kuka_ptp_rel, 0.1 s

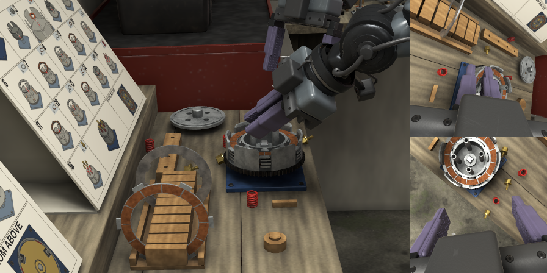R joints -13 -6 3 103 -45 -74 -10, 384 -128 151, 22 26 -94, 77 -64 0, 94. L joints -14 -2 -18 89 -2 -29 31, 453 36 124, 68 -33 -66, 6 -87 49, 12. Torso joints 786. Base. Camera 472 873 468, 6 -92 -40, -100 -5 -5

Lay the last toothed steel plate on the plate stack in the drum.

L: PTP_REL {A1 1.92, A2 0.30, A3 -1.46, A4 -0.18, A5 3.24, A6 -4.08, A7 -2.72}
L: GRIP(14.2)
